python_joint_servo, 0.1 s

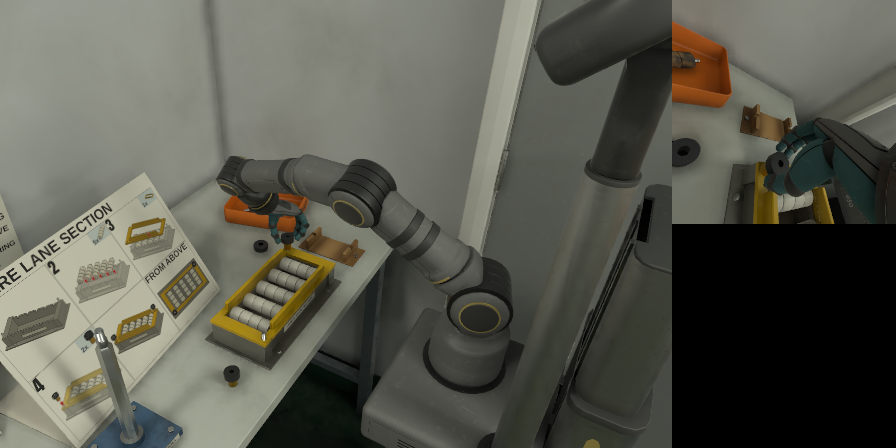R joints -17 47 -29 71 -12 85 120, 513 -98 853, 0 0 -100, -56 -83 0, 31, tips 11 18 105, 20 62 105, 5 61 106. Torso joints 448. Base. Camera -45 705 1582, 39 -72 -58, -87 -49 3
arm.servo_j([-0.302, 0.813, -0.506, 1.232, -0.203, 1.483, 2.097])
arm.gripper.move(0.031)
arm.move_thumb(0.011, 0.018, 0.105)
arm.move_index(0.020, 0.062, 0.105)
arm.move_middle(0.005, 0.061, 0.106)
torso.move(0.448)
base.move(0.000, 0.000, 0.000)

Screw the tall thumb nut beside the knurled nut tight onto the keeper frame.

arm.servo_j([-0.399, 0.570, -0.492, 1.614, -0.449, 1.046, 1.785])
arm.gripper.move(0.035)
arm.move_thumb(0.012, 0.016, 0.105)
arm.move_index(0.020, 0.063, 0.105)
arm.move_middle(0.005, 0.063, 0.106)
